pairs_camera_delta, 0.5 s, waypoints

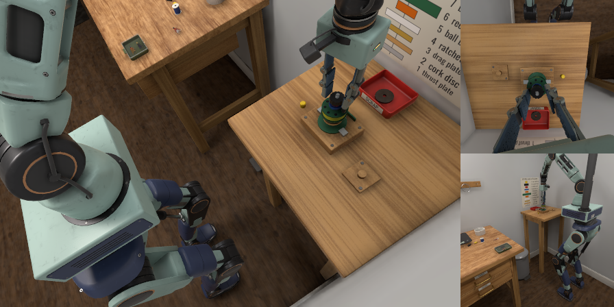R 227 -127 609, 19 45 87, -69 -57 44, 38. Base. Camera 1479, -19 -45 -87

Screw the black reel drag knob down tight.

position x=+0 y=+1 z=+0 rotation rx=-11.8 ry=-27.0 rz=-52.8 grip=+1 | base forward=+0 left=+0 turn_left=+0.0
